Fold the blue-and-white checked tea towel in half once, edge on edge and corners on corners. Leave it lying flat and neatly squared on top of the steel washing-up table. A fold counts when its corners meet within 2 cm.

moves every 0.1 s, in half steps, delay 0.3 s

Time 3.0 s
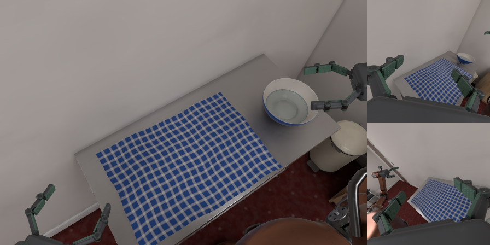C561 R591651364406532510517520596138e686710343 L438666291525528593595511471138e430720182

R498442501e509434486 L500442500e507432491
R498440501e510432487 L500440500e507430491
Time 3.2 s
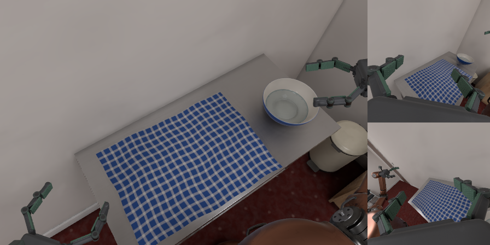C561 R591646364406532510517521596138e687705342 L438662291525528593595511471138e431716181

R498442501498500501500e508434488 L498444501e506432489
R499446503e508438488 L498446501e504434490
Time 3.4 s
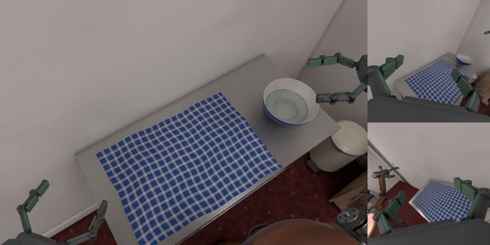C561 R591642364406532510517520596138e687700341 L438657291525528593595511471138e431711180

R501450502e506444489 L499452503497498499500e505440491
R501456502e508448488 L499456503e507444491
